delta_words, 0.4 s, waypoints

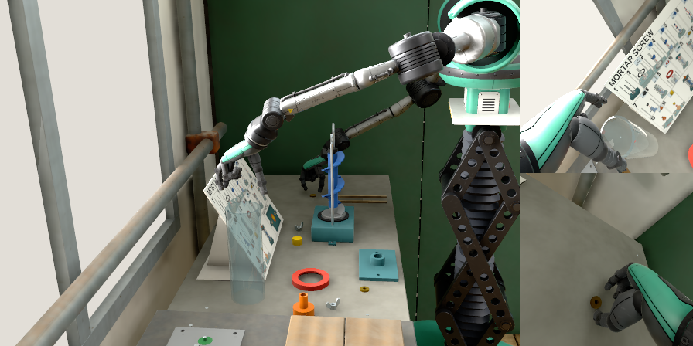R 159 763 2068, 0 100 0, -87 0 48, 26, tips 15 18 124, 15 75 125, 6 43 74, -10 40 66, -21 39 59. L -66 496 1376, 0 100 -1, 86 -1 -50, 96, tips 15 12 123, 24 -105 124, 6 -106 126, -10 -40 66, -22 -39 60. Base. Camera 795, -2 32 95, 100 5 0

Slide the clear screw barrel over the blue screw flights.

R down 1 tipaway 0t500500500i500500500m500500500r500500500l499500500 L left 6 down 22 near 10 tipaway 1t500500501i500500500m500500500r500500500l500500500 B500500500
